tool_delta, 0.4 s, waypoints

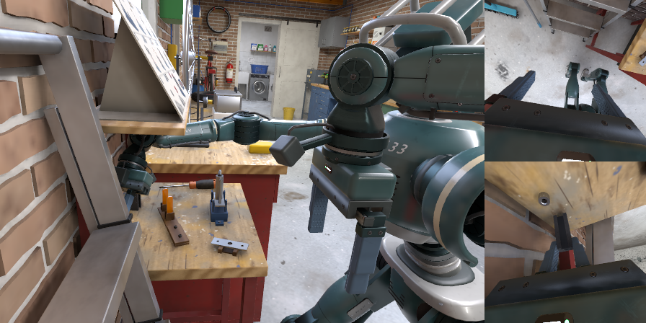R -275 368 625, -14 76 -64, 98 4 -18, 27. L 128 217 328, 0 100 0, -13 0 99, 110. Base. Camera 444, 2 32 95, 100 -6 0

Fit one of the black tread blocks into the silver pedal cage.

R560609401517496476498 L500500500 B500500500
